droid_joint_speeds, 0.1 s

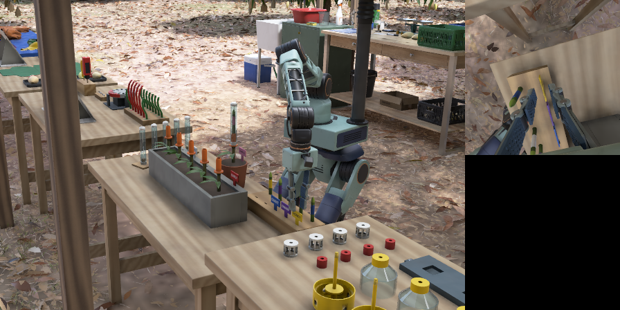R joints -20 58 30 68 -29 62 -23, 537 366 823, 0 0 -100, 97 -26 0, 28. Torso joints 305. Camera 1863 1502 1550, -64 -70 -31, -74 67 1

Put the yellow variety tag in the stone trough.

[-0.03, 0.12, -0.05, -0.01, -0.03, -0.11, 0.01, 0.80, 0.000]
